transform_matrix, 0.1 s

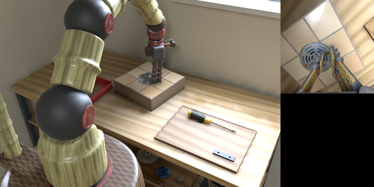R 730 200 91, 0 0 -100, -63 -78 0, 17. Base. Camera -290 -450 849, 66 48 -57, 57 -82 -3
matrix: 0.780 -0.626 -0.002 0.730 -0.626 -0.780 0.003 0.200 -0.003 -0.001 -1.000 0.091; gripper: 0.017
base: 0.000 0.000 0.000

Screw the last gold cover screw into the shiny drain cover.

matrix: 0.752 -0.659 -0.003 0.730 -0.659 -0.752 0.002 0.200 -0.003 0.001 -1.000 0.090; gripper: 0.009
